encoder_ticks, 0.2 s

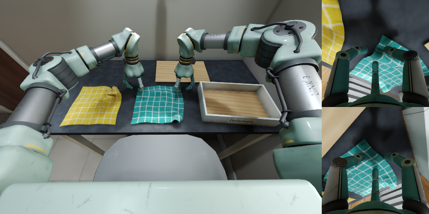R joints 100 19 -114 76 -99 91 4, 565 -121 817, -7 -2 -100, -93 -35 8, 47, tips 0 -33 147, 26 17 147, -27 16 147. L joints 84 21 -83 74 -135 119 -12, 572 129 817, -8 3 -100, 91 -40 -8, 44, tips 0 31 147, 25 -15 147, -25 -15 146. Torso joints 254. Base. Camera 100 -1 1279, 58 -1 -81, -1 -100 0
3189,2268,753,2913,916,3082,2098,47,0,-33,147,26,17,147,-27,16,147,3005,2292,1099,2888,515,3402,1911,44,0,31,147,25,-15,147,-25,-15,146,254,0,0,2048

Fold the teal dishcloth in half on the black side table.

3182,2262,747,2874,921,3085,2044,54,0,-36,147,30,19,147,-30,17,147,2999,2294,1101,2876,512,3399,1921,53,0,34,147,30,-18,146,-30,-17,146,254,0,0,2048
